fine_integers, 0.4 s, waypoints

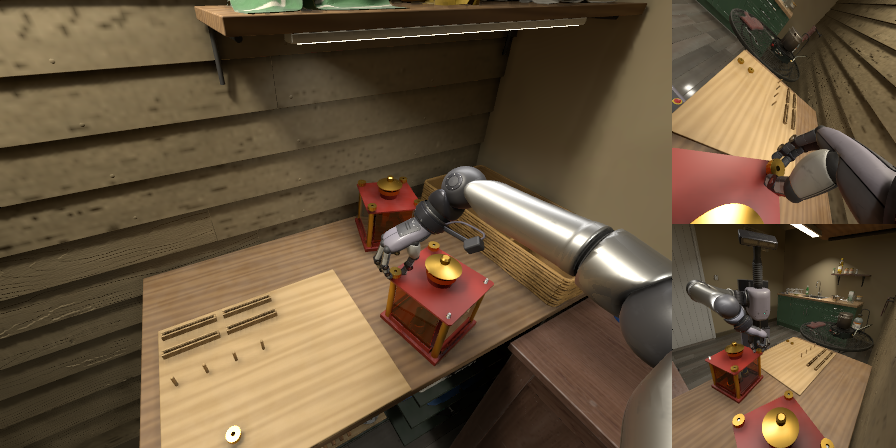R 547 -131 157, -1 -2 -100, -1 100 -2, 17, tips 12 25 104, 20 53 106, 5 55 105, -8 34 54. Base. Camera 137 -4 592, 79 -2 -61, -2 -100 0
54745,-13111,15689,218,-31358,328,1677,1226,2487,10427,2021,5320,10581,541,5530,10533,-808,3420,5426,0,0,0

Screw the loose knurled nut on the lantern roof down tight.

54783,-12883,15715,-14451,-27826,153,117,1424,3633,10138,1930,4592,10371,488,4826,10232,-807,3421,5100,5,-11,-3
